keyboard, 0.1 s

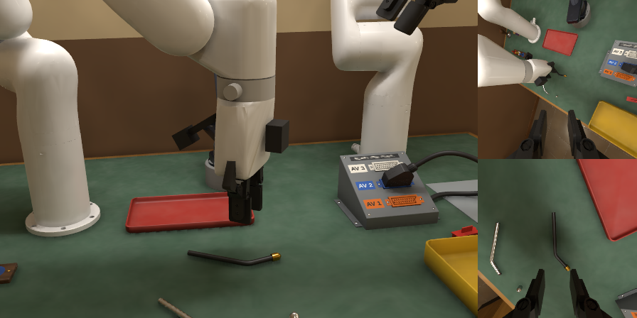R 5 289 619, -1 100 0, 38 1 93, 36. L 209 34 639, -53 85 -3, 76 49 43, 30. Camera 1214, -1 35 94, 100 2 0

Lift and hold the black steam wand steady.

-
